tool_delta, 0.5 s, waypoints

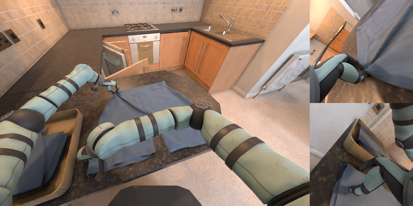R -233 439 113, -5 100 0, -100 -5 7, 51, tips 12 7 104, 18 71 106, 3 71 105. L -258 440 502, 0 100 0, -77 0 -64, 0, tips 13 -36 103, 17 -48 105, 5 -46 104. Base. Head 0 39. Camera 1364, 0 73 69, 100 0 0

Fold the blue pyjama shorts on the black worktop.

R500500501500500500449t503541489i499472494m500482497 L499500501500500500500t505468480i499524487m500509496 B500500500
